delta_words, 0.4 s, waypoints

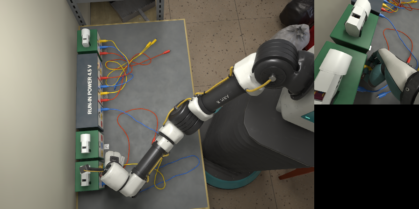R -207 1059 40, -29 90 -34, 4 36 93, 0, tips 19 37 106, 19 56 107, 7 45 63, -10 43 56, -22 42 51. Base. Camera 1094, 0 96 29, 100 0 0

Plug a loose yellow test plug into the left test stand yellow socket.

R left 15 up 6 near 3 tipaway 0t505524482i505480486m500500500r500500499l500500500 B500500500
